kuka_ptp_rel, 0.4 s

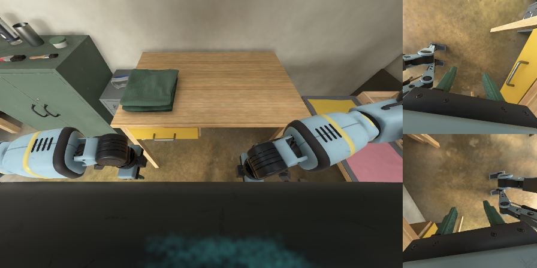R joints 109 38 -121 138 60 -71 16, 291 -156 840, 7 0 -100, -100 -1 -7, 60. L joints 88 59 -100 132 56 -75 -11, 332 241 814, 7 0 -100, 100 1 7, 60. Torso joints 452. Base. Head 0 57. Camera 156 0 1353, 54 0 -84, 0 -100 0

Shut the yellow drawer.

END
